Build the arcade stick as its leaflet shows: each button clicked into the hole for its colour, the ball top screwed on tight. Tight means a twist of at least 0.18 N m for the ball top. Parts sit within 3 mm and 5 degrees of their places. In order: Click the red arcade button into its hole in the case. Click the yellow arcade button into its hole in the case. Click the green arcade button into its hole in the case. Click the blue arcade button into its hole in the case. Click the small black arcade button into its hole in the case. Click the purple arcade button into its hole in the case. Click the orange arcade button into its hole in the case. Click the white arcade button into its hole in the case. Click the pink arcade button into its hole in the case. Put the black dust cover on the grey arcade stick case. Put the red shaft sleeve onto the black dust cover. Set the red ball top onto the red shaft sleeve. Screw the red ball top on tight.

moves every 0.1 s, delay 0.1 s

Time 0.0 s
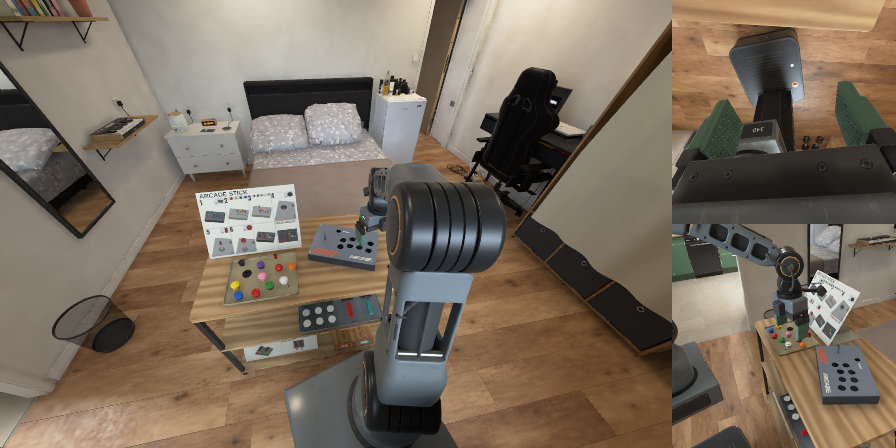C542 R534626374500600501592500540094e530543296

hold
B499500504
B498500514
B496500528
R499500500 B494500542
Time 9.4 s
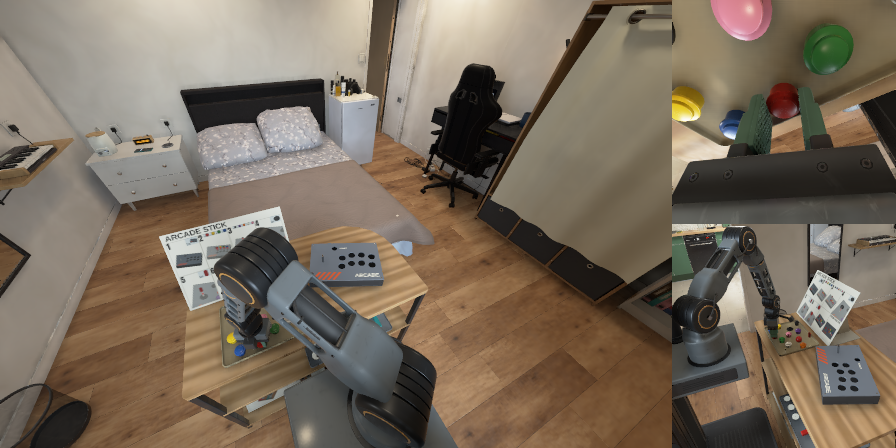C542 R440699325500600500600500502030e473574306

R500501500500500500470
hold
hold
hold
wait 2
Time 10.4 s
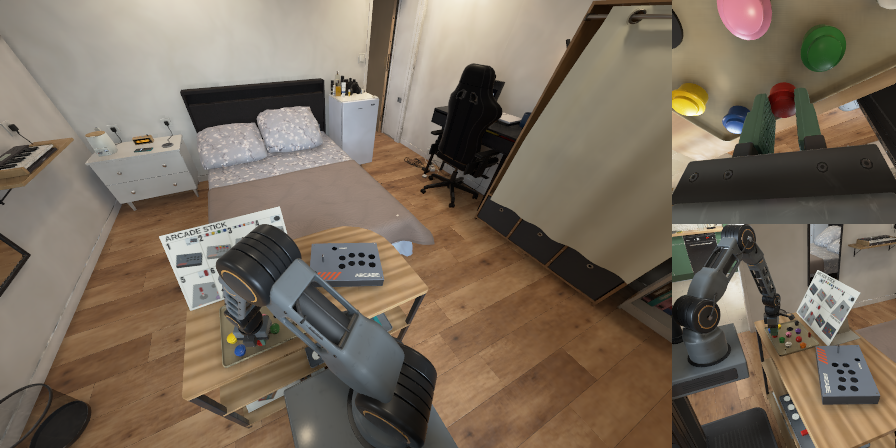C542 R442693327500600500600500502023e477569306

R527470532
R532476538
R534482540
R535487542
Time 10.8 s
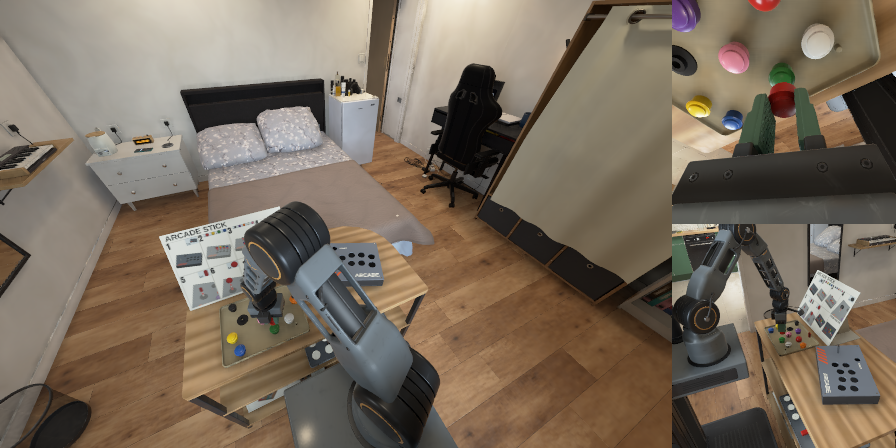C542 R454683342499600500600501502023e489562311

R536490542
R536493543
R536494544
R536496543
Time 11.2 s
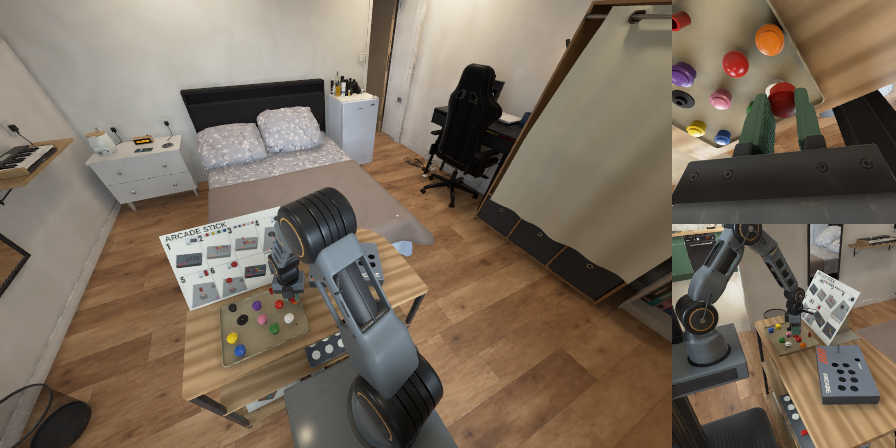C542 R468680357500600500600500502023e496561317

R536498543
R537500543
R537501543
R536501543500500500500
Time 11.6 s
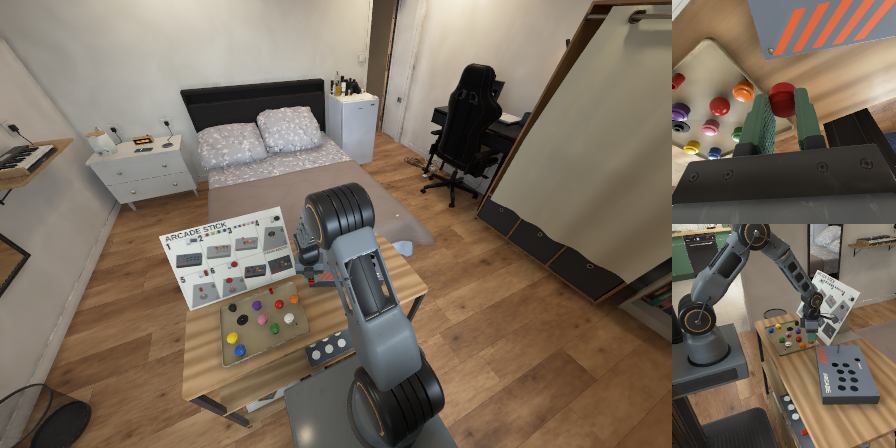C542 R485679377500600500600500502023e507564327

R536502544
R536504544
R536506543
R536507542
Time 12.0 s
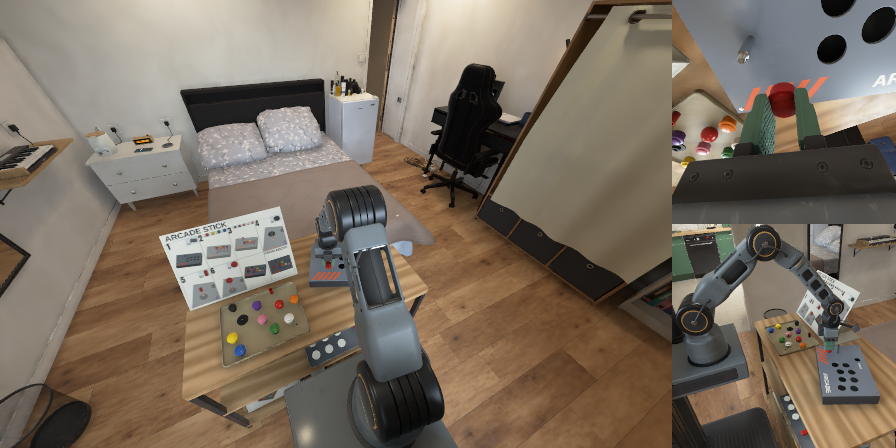C542 R500680395500600500600500502023e515571336

R532508537
R523509528
R514508517
hold
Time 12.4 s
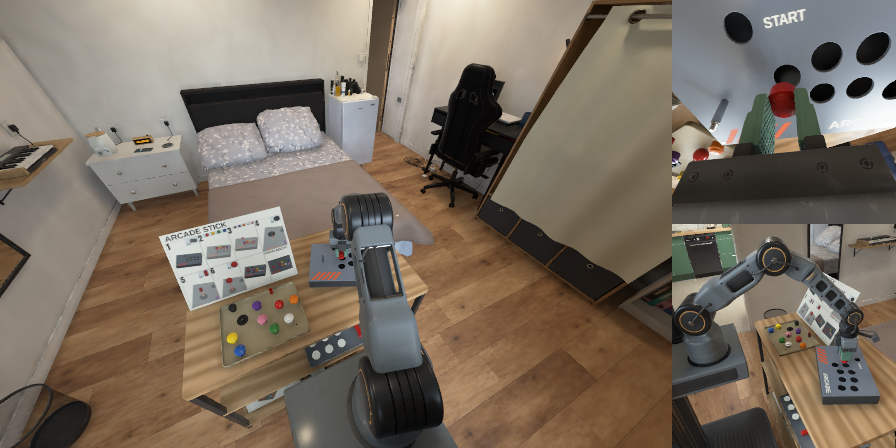C542 R510683407500600500600500502023e519578342

hold
hold
hold
R500500501
hold
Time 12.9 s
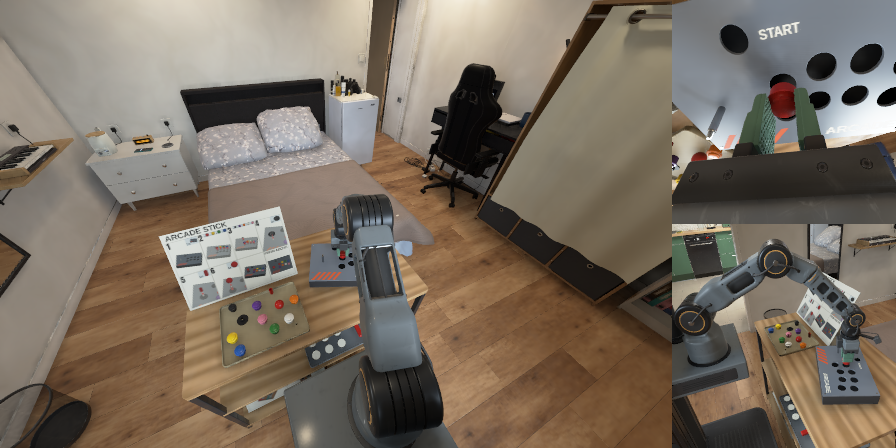C542 R511684407500600500600500502023e520580343

R500500500
hold
R500502500
R500506500
R499509500
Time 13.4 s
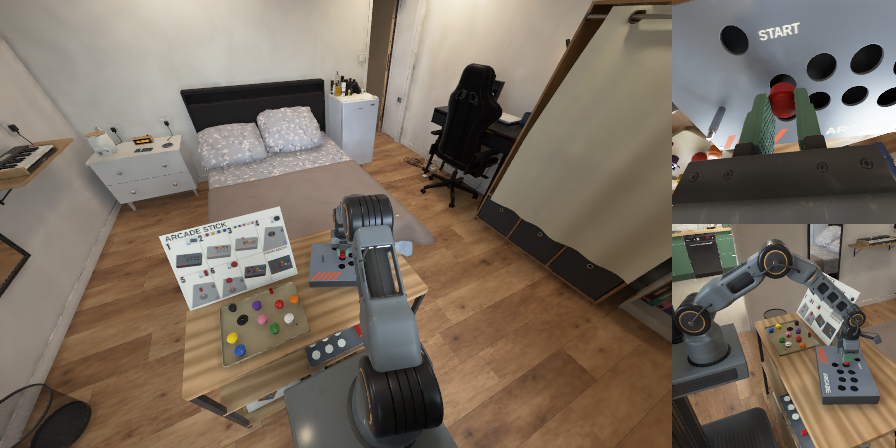C542 R511684408500600500600500502023e520580343

R499509500
R500509500
R500510500
R500511500
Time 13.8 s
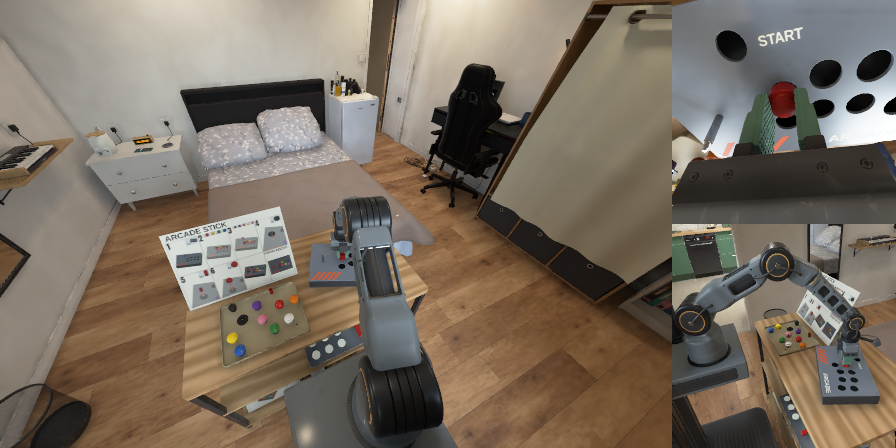C542 R511688408500600500600500502023e520583344

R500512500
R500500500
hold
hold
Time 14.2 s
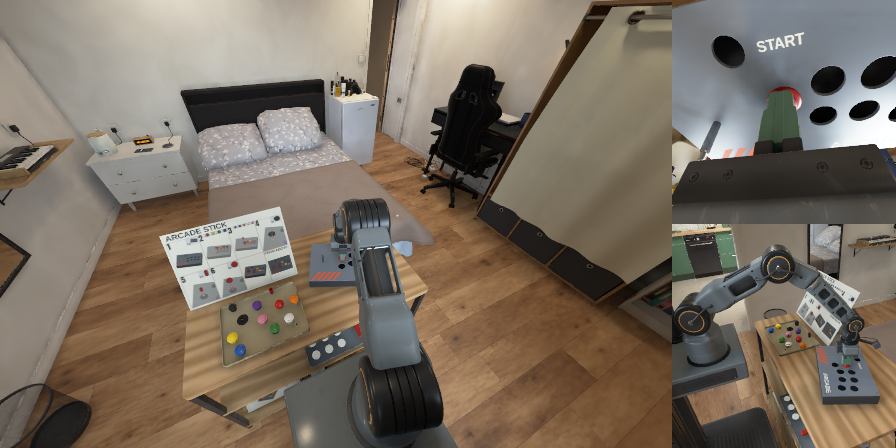C542 R511689408500600500600500502000e519584345

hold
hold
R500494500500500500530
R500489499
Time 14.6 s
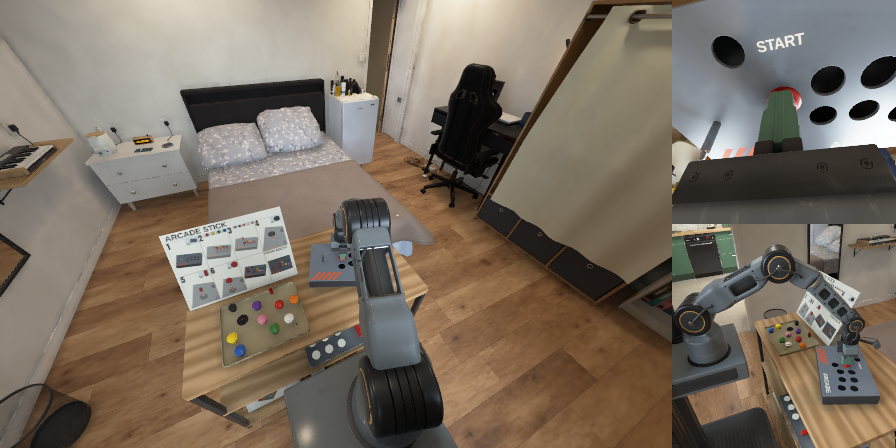C542 R511689408500600500600500502000e519584345

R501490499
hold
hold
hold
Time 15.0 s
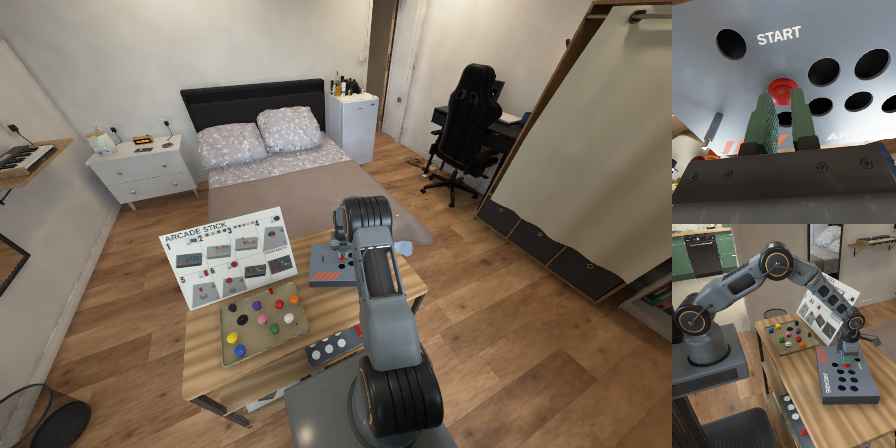C542 R511686408500600500600500502025e520582344

hold
hold
R499506500
R499512500
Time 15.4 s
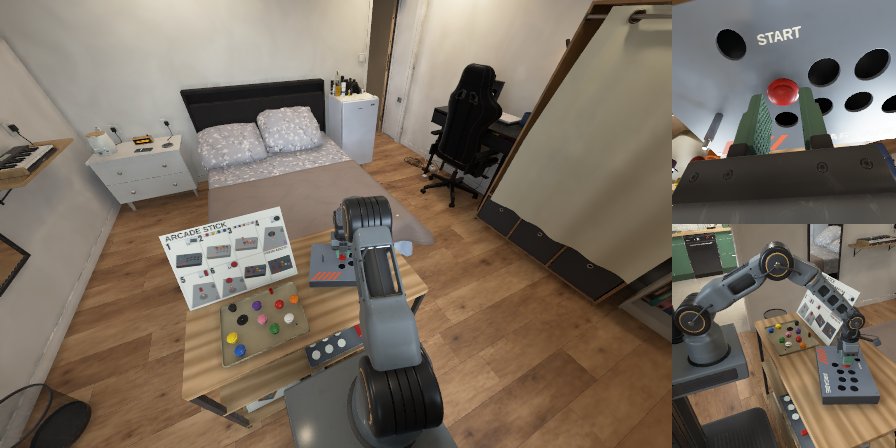C542 R511687408500600500600500502030e520582344

R500513500
R500510500
hold
hold
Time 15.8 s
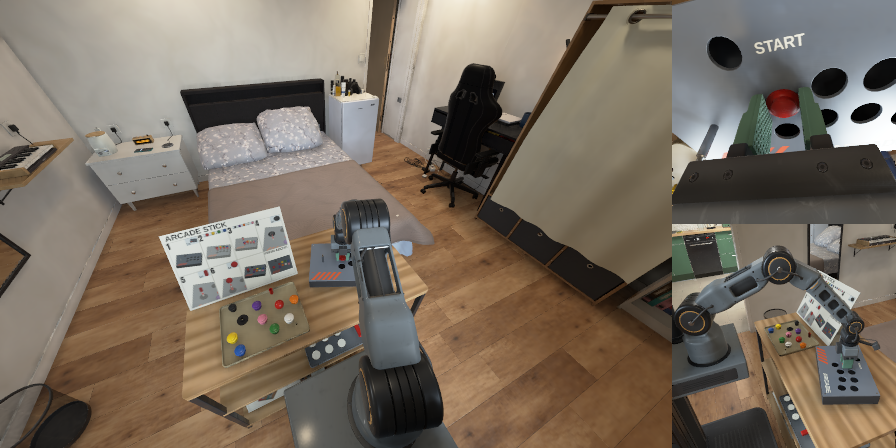C542 R511691408500600500600500502030e519585346

R500501500500500500470
hold
hold
hold
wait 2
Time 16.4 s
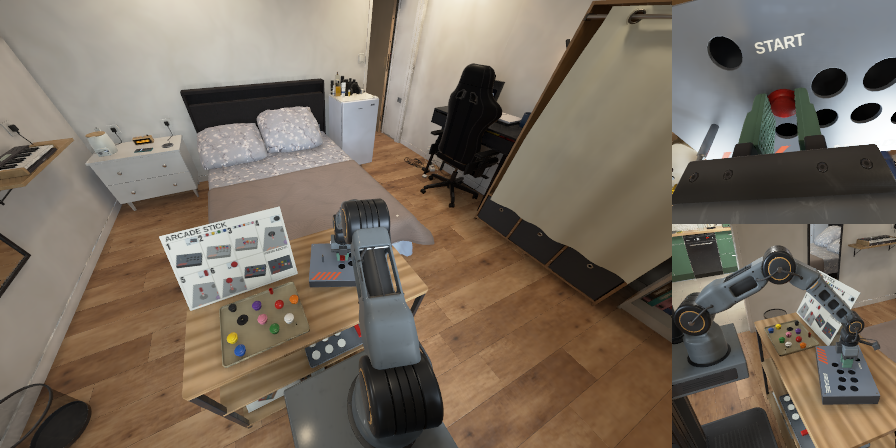C542 R511691408500600500600500502023e519585345

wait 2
R500504500
R500506500
R500507500
hold
R500503500
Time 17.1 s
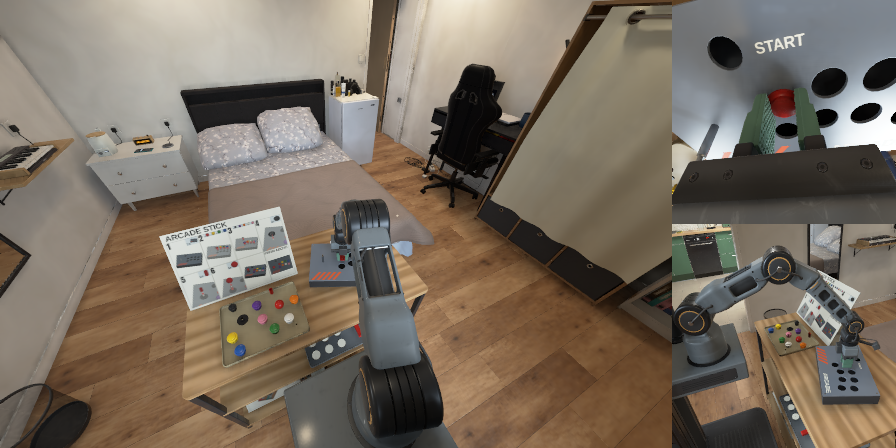C542 R511691408500600500600500502023e519585346

R500499500
hold
R500498500
hold
hold
R500498500500500500510
R500498500500500500507
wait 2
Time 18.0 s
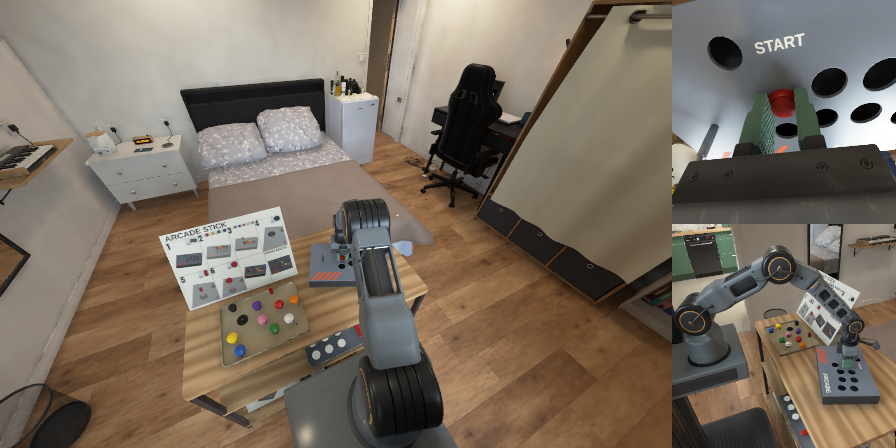C542 R511691407500600500600500502023e519585345

hold
hold
R498495498
R495484496
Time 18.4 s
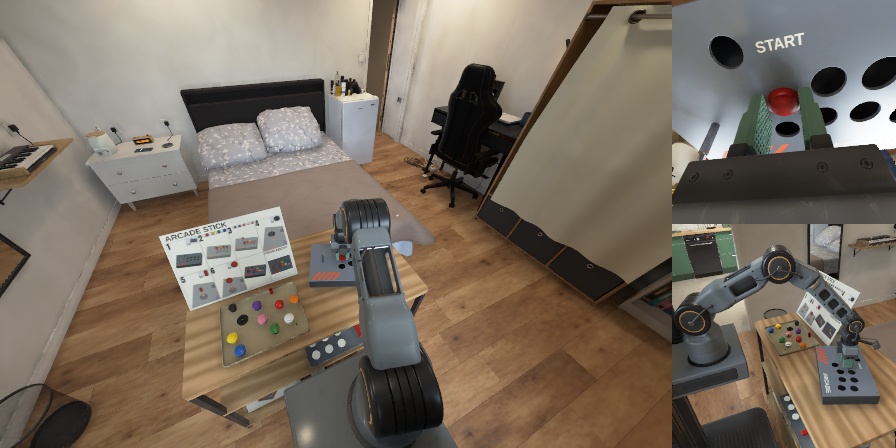C542 R511690407500600500600500502030e519584345

R486474488
R474472478
R463476469
R458483465
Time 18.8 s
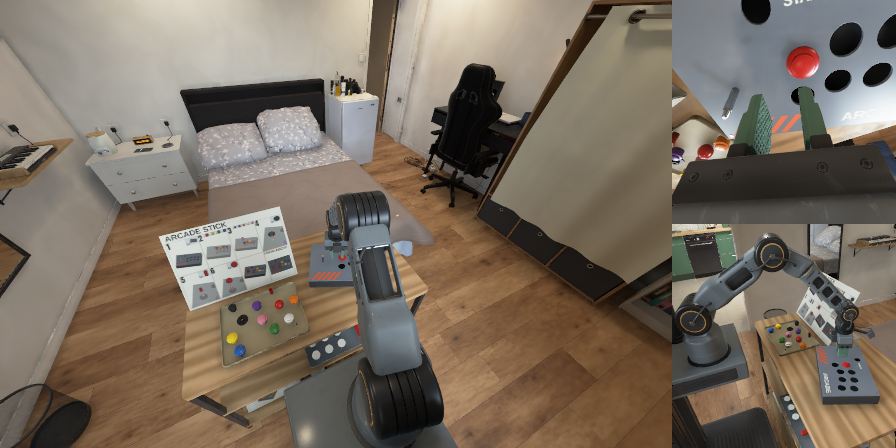C542 R501679399500600500600500502030e515573338

R456489463
R456494463
R455497463
R456499463
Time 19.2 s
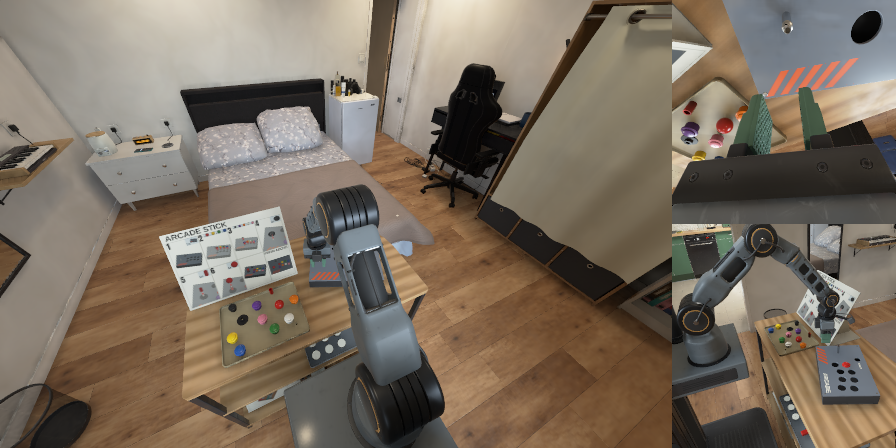C542 R482676384500600501600500502030e506566329

R456501462
R456503463
R455505463
R456506463
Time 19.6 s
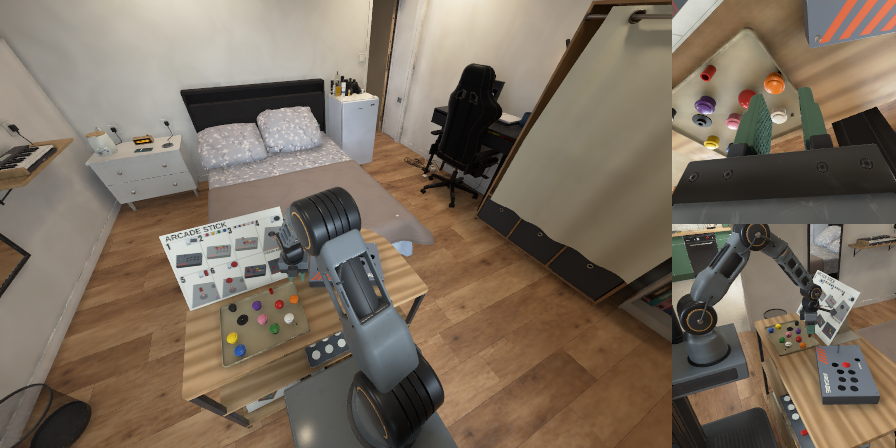C542 R464677369500600500600500502030e496565322

R455507463
R456508463500500500500
R456509463
R457510464
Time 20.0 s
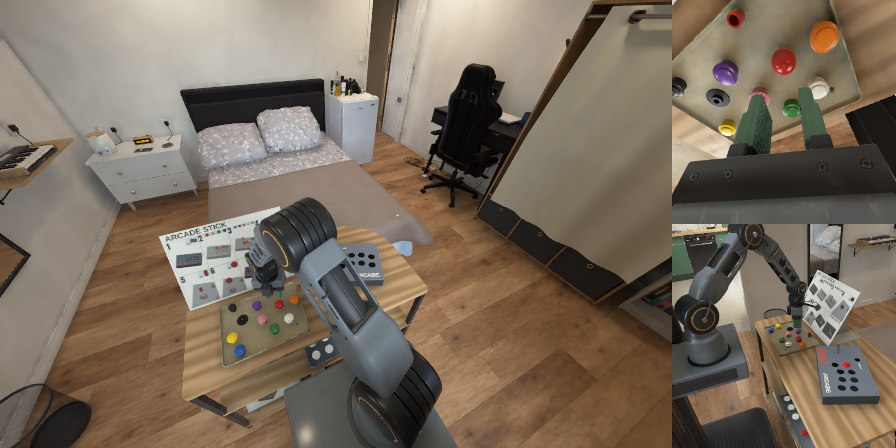C542 R445680353500600500600500502030e486567315

R457512464
R456514464
R457516464
R459518465
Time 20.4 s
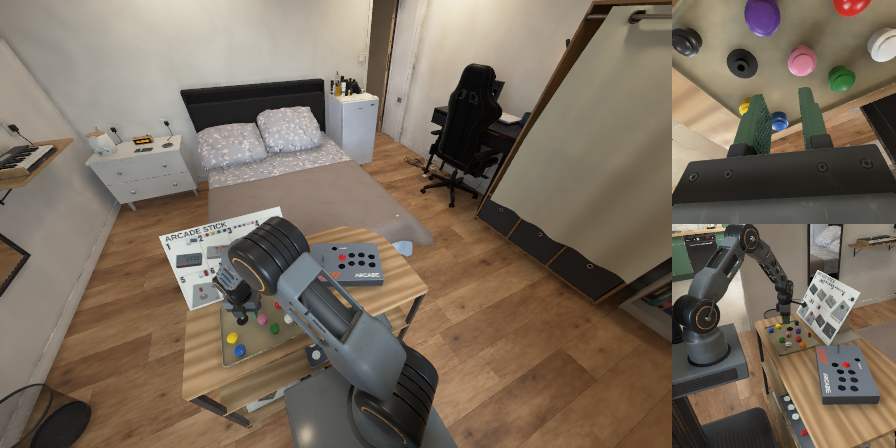C542 R429685340500600500600500502030e477571310

R465520471
R475521480
R486517489
hold
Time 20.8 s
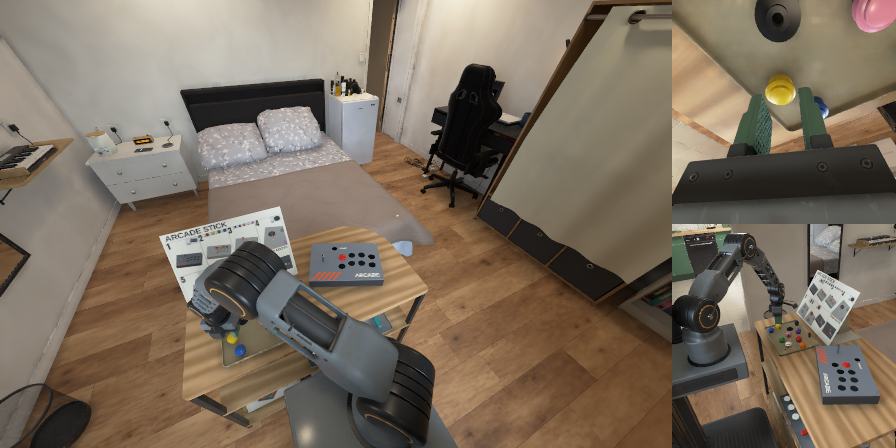C542 R415694328500600500600500502030e467581304

hold
hold
R500500500
hold
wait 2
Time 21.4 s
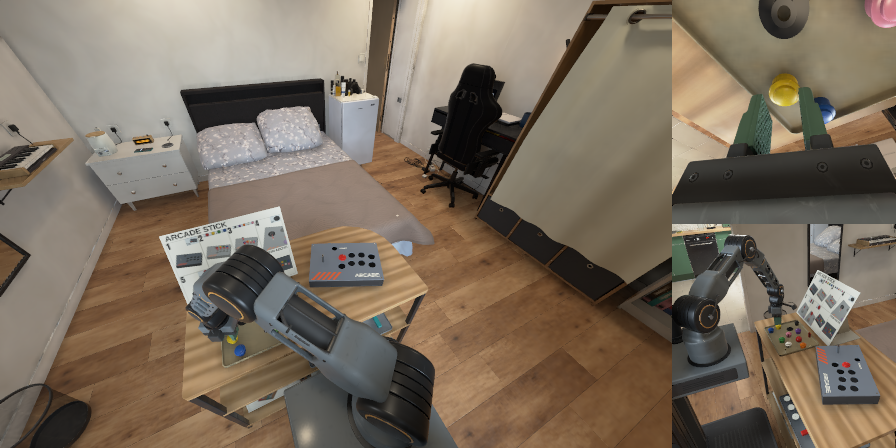C542 R415694328500600500600500502030e466582304

R501506500
R501512500
R501514500
R500511500
R500506500
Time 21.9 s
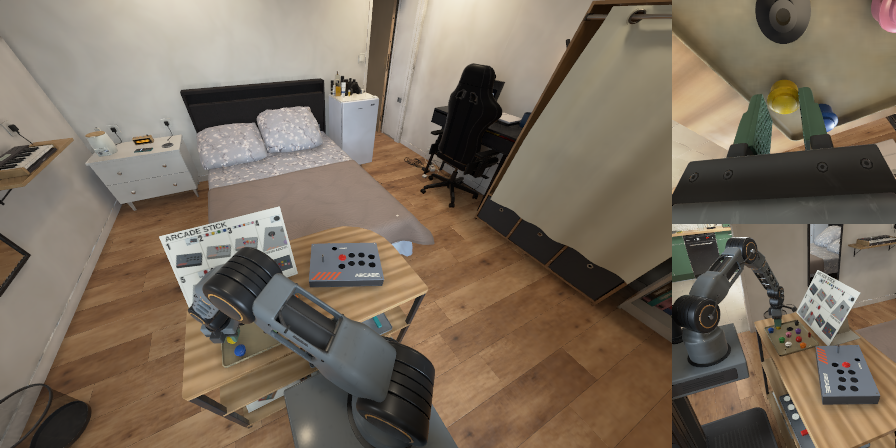C542 R415699328500600500600500502030e465585305

hold
hold
R500502500500500500470
hold
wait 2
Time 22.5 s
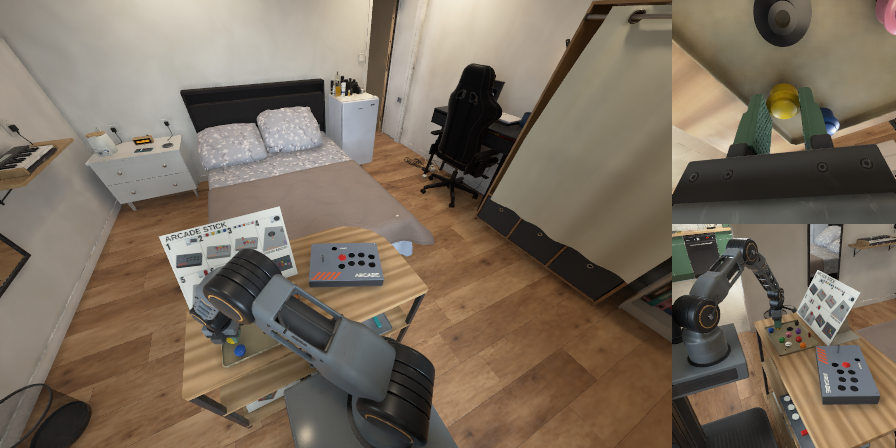C542 R415699328499600500600501502026e465585305

hold
hold
R503498502
R508489506
